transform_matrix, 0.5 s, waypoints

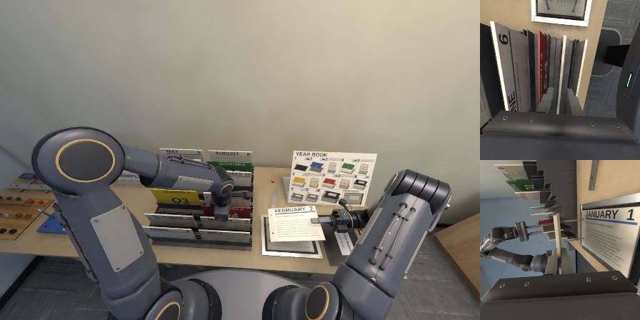R 369 -293 933, 0 97 -22, 0 -22 -97, 5. L 354 81 980, 0 0 -100, -100 1 0, 26. Base. Camera 55 3 1594, 71 4 -70, 5 -100 0
right matrix: 1.000 -0.004 -0.005 0.369 0.004 -0.223 0.975 -0.293 -0.005 -0.975 -0.223 0.933; gripper: 0.005
left matrix: -0.006 -1.000 0.000 0.354 -1.000 0.006 0.004 0.081 -0.004 0.000 -1.000 0.980; gripper: 0.026
base: 0.000 0.000 0.000

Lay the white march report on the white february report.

right matrix: 1.000 -0.004 -0.005 0.370 0.004 -0.220 0.975 -0.292 -0.005 -0.975 -0.220 0.904; gripper: 0.000
left matrix: -0.006 -1.000 0.000 0.354 -1.000 0.006 0.004 0.081 -0.004 0.000 -1.000 0.942
